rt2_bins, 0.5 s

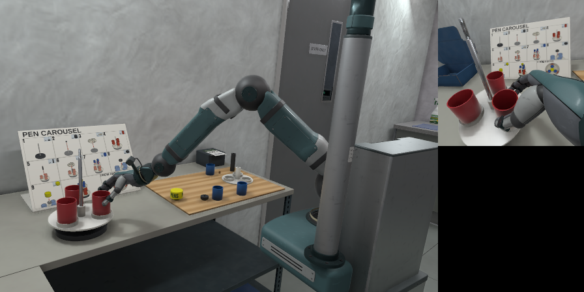R 576 485 108, 5 73 -68, 100 -7 -1, 65, tips 15 6 124, 21 86 126, 4 86 125. Camera -502 788 564, 80 -55 -24, -55 -83 7

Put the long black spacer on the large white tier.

0 130 91 139 129 128 116 83 128 128 128 128 128 128 128 128 128
